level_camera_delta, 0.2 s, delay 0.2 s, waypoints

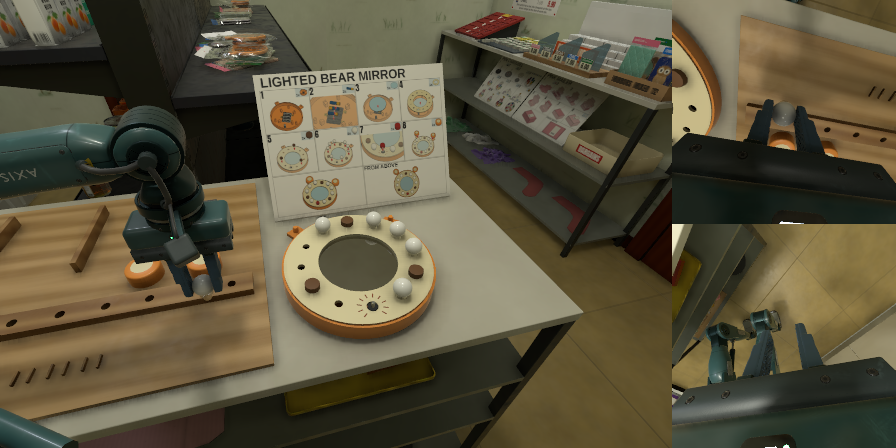R 386 291 95, 0 100 0, 93 0 -36, 30. L -186 353 301, 0 100 -2, -97 -1 -23, 28. Base. Head 17 39. Camera 448, 0 63 78, 100 0 0

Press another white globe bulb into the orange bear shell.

R500500500502499500500 L616496507502500499472 B500500500 E496500
